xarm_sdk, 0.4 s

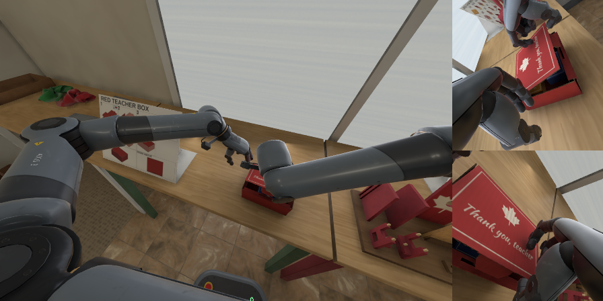R 421 -129 99, -29 -26 -92, 88 -45 -15, 29, tips 17 15 108, 27 78 109, 6 44 75, -13 40 67. L 516 47 95, 0 0 -100, -8 100 0, 31, tips 17 -23 123, 26 -71 124, 6 -71 124, -13 -40 67. Base. Head 11 46. Camera 129 16 565, 68 14 -72, 20 -98 0
right.set_servo_cartesian([420.6, -129.4, 99.3, -170.7, 21.4, 66.3])
right.set_gripper_position(259)
right.move_thumb(17.3, 15.0, 107.8)
right.move_index(26.8, 77.7, 109.4)
right.move_middle(5.6, 43.9, 75.2)
right.move_ring(-13.1, 40.3, 66.6)
left.set_servo_cartesian([516.3, 47.0, 95.4, -179.9, -0.1, -175.4])
left.set_gripper_position(277)
left.move_thumb(17.0, -23.0, 123.3)
left.move_index(25.7, -70.6, 124.4)
left.move_middle(5.6, -70.9, 124.4)
left.move_ring(-13.1, -40.2, 66.8)
base.move(0.0, 0.0, 0.0)
head.move(11.5, 45.8)

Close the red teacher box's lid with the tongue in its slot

right.set_servo_cartesian([423.6, -130.3, 92.9, -170.6, 21.4, 66.4])
right.set_gripper_position(260)
right.move_thumb(17.3, 15.5, 107.5)
right.move_index(26.7, 77.7, 109.0)
right.move_middle(5.6, 44.1, 74.8)
right.move_ring(-13.1, 40.4, 66.6)
left.set_servo_cartesian([516.3, 46.9, 95.4, -179.9, -0.1, -175.4])
left.set_gripper_position(276)
left.move_thumb(16.3, -23.2, 124.1)
left.move_index(25.5, -70.7, 124.4)
left.move_middle(5.6, -71.0, 124.4)
left.move_ring(-13.1, -40.2, 66.7)
